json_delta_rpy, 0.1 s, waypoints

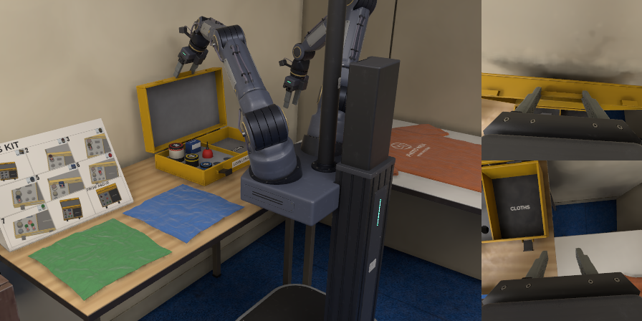R 365 -375 208, 22 1 -97, 2 -100 0, 55. L 691 -92 337, 56 1 -83, 2 -100 0, 80. Base. Camera -753 1290 778, 59 -71 -38, -77 -64 0

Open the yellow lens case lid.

{"right": {"position": {"x": 0.4, "y": 0.2, "z": 0.2}, "rotation": {"roll": -0.1, "pitch": -0.2, "yaw": 0.0}}, "left": {"position": {"x": -18.2, "y": 2.8, "z": -1.7}, "rotation": {"roll": -0.1, "pitch": 1.8, "yaw": 0.0}, "grip": 0.67}, "base": {"forward": -0.6, "left": 0.1, "turn_left": 0.0}}
